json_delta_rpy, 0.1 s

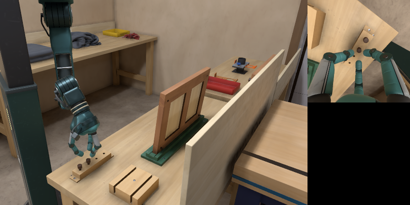R 19 -365 865, 0 0 -100, -34 94 0, 28, tips 0 -23 152, 19 11 153, -20 11 153. Base. Camera -242 -1106 1422, 54 73 -43, 81 -58 3

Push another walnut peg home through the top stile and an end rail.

{"arm": {"position": {"x": -0.4, "y": 0.0, "z": -8.5}}}
